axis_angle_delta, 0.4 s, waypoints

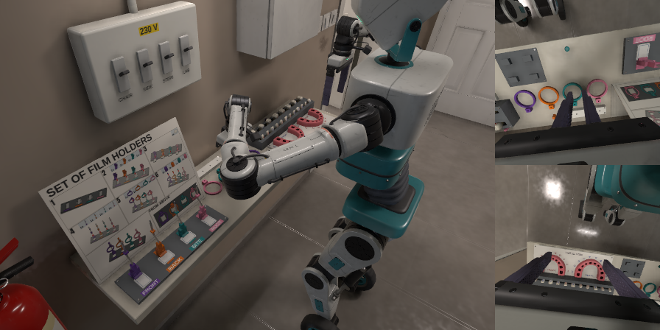R 290 -200 222, 0 0 -100, 0 100 0, 128. L 451 256 79, 17 0 -99, 1 100 0, 22. Base. Camera -111 930 795, 45 -63 -63, -81 -59 2

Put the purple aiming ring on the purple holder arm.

right position: 0.0 0.0 0.0; rotation: 0.89 0.45 0.05 0.1
left position: 5.9 -14.8 -2.5; rotation: -0.13 -0.99 0.06 2.1; gripper: 2.5
base: 0.0 0.0 0.0
